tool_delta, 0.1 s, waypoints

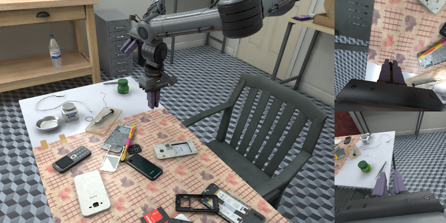R -177 459 1180, -58 58 -58, -71 0 71, 22. L -25 518 812, 0 100 0, -80 0 -60, 10. Base. Camera 579, 3 56 83, 100 -5 0

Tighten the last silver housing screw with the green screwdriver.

R500500500500500500500 L470504501500500425490 B500500500
